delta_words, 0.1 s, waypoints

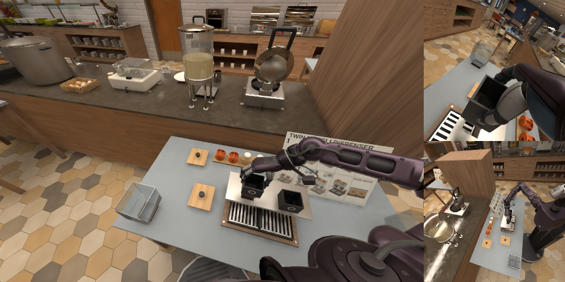R 141 446 234, -21 96 -19, -95 -16 26, 60, tips 13 3 105, 20 77 106, 5 76 105, -8 36 47, -18 35 43. Base. Head -14 46. Camera 713, 0 72 70, 100 0 0

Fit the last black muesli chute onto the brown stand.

R left 1 up 1 near 2 tipaway 0 close 14t504549486i498475498m499475495r500499500l500500500 B506481510 E501500
